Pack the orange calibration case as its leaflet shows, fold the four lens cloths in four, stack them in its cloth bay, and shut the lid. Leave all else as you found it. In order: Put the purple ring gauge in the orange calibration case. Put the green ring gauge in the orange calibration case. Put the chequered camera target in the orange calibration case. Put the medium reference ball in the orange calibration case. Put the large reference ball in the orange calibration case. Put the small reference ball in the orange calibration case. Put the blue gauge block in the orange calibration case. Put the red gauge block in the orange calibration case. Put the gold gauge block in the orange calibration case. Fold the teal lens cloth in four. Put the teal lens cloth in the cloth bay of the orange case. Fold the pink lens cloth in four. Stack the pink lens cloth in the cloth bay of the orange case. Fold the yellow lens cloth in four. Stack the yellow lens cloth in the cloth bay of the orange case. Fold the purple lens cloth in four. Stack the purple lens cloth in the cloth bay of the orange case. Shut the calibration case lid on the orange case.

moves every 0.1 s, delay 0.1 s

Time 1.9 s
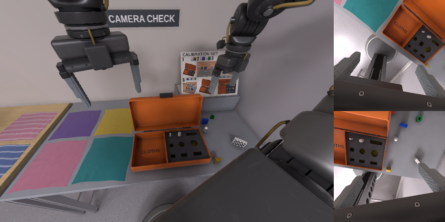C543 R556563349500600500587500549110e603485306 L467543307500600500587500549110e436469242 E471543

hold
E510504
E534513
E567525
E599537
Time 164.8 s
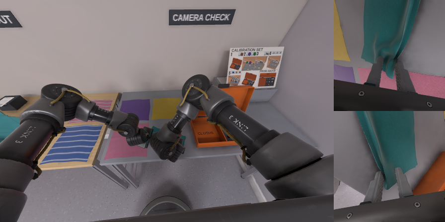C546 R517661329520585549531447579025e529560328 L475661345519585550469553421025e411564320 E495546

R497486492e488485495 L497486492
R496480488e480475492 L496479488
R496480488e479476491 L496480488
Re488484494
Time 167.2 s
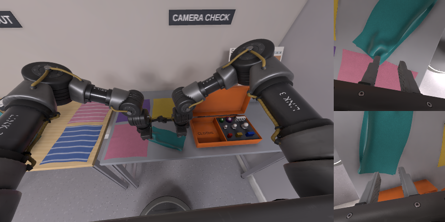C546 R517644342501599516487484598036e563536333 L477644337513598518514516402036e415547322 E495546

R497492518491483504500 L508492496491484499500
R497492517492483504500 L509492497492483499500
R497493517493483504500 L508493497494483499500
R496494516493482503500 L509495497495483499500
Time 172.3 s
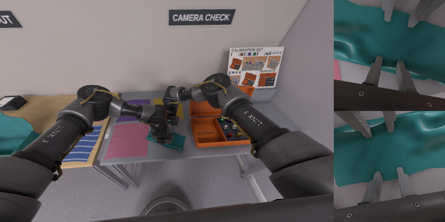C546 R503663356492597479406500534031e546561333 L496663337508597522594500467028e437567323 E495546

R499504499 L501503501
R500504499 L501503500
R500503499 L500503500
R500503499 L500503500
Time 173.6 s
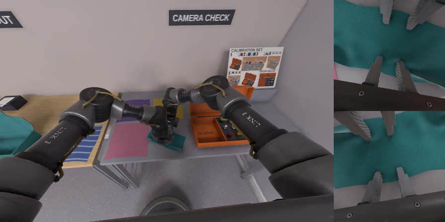C546 R502665356492597479406500534027e545563333 L496665338507597522594500467028e437569323 E495546

hold
R501504500
hold
R501504500500500500495 L500503501500500499494
hold
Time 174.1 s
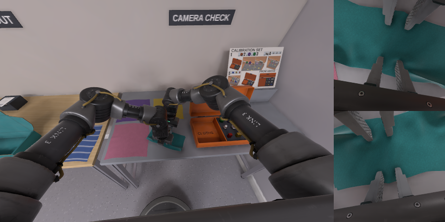C546 R502665356492597479406500534020e545563333 L496665338507597522594501467020e438569323 E495546

R501503500
hold
R501504500499500500494 L500503501500500500494
hold
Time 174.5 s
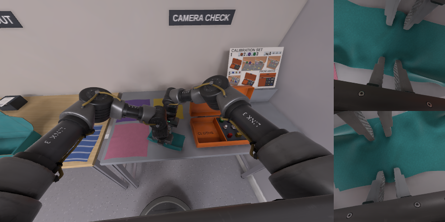C546 R502665356492597479406500534015e546563333 L496665338508597522594500467014e437569323 E495546

hold
hold
R501504500500500499493 L500503500500499500493
hold
hold
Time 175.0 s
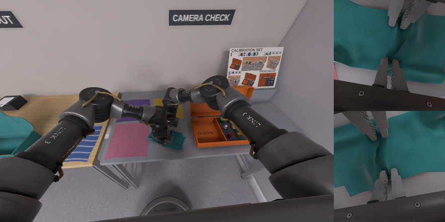C546 R502665356492597479406500534007e546563333 L496665338508597522594500467007e437569323 E495546

hold
hold
hold
R501503500
hold
R501504500
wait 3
L500504501
hold
L500503500
hold
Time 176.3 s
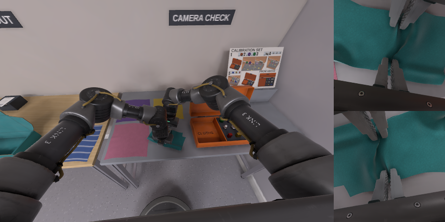C546 R502665356492597479406500534007e545563333 L496665338507597522595500467007e437569323 E495546

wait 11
R501503500
hold
R501504500500500500495
hold
hold
hold
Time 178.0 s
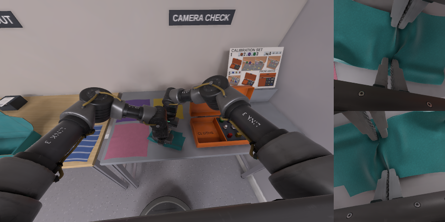C546 R502665356492597479406500533002e546563333 L496665338507597522594500467007e437569323 E495546

hold
hold
L500504501
hold
L500503500
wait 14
R501503500
hold
R501504500
hold
hold
hold
hold
hold
hold
hold
hold
L500500501
hold
L500501501
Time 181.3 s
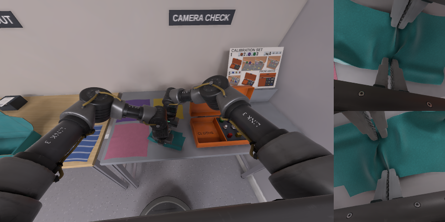C546 R502665356492597479406500533002e546563333 L496665338507597522594500467006e437569323 E495546

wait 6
L500500501500500500506
hold
hold
L500501500
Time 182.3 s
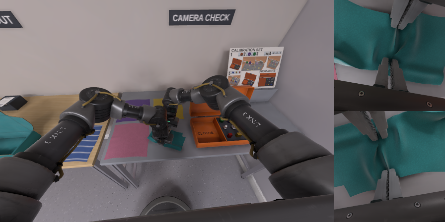C546 R502665356492597479406500533002e546563333 L496665338508597522594500467012e437569323 E495546

L500501500500500500494
L500500500500500500494
L500500501500500500494
hold
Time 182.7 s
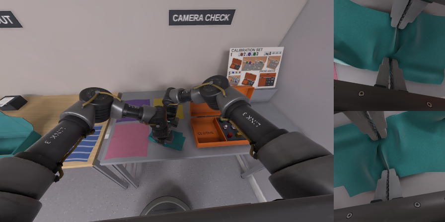C546 R502665356492597479406500533002e546563333 L496665338508597522594500467003e437569323 E495546

hold
L500501500500500500495
hold
hold
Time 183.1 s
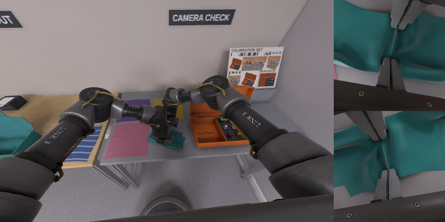C546 R502665356492597479406500533002e546563333 L496665338508597523594500467001e437569323 E495546

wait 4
R501502499499499500500 L500501500498499500500
R500500499499498500500 L499500500497499500500
R500496499500498499500 L499497501
R500492500 L500492501
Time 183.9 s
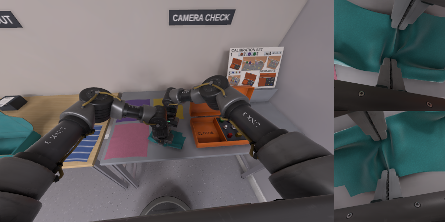C546 R502665355492597478405500532002e545563333 L496665338507597521595500468001e437569323 E495546

R500488500 L500488500
R500486500 L501487499
R501487500 L500488499
R501489500 L500489500
